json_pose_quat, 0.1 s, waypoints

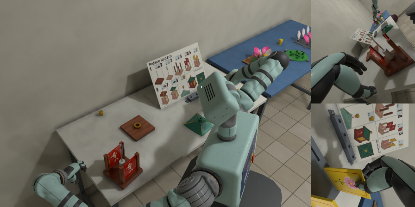R 205 -668 123, -19 -45 -87, 92 -40 0, 0, tips 14 34 104, 18 45 103, 4 46 102. L 544 281 179, 2 -34 -94, -6 94 -34, 40, tips 13 -13 104, 18 -65 105, 4 -66 105. Base. Camera -27 749 1167, 34 -68 -66, -89 -46 2
{"right": {"position": [0.205, -0.668, 0.123], "rotation": [0.138, 0.808, 0.532, -0.210], "gripper": 0.000, "thumb": [0.014, 0.034, 0.104], "index": [0.018, 0.045, 0.103], "middle": [0.004, 0.046, 0.102]}, "left": {"position": [0.544, 0.281, 0.179], "rotation": [0.005, -0.029, 0.984, -0.173], "gripper": 0.040, "thumb": [0.013, -0.013, 0.104], "index": [0.018, -0.065, 0.105], "middle": [0.004, -0.066, 0.105]}, "base": [0.000, 0.000, 0.000]}

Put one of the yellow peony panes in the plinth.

{"right": {"position": [0.204, -0.668, 0.146], "rotation": [0.138, 0.809, 0.532, -0.210], "thumb": [0.014, 0.041, 0.102], "index": [0.018, 0.041, 0.101], "middle": [0.004, 0.042, 0.100]}, "left": {"rotation": [0.006, -0.032, 0.984, -0.173], "index": [0.018, -0.066, 0.105], "middle": [0.004, -0.065, 0.105]}, "base": [0.000, 0.001, 0.001]}
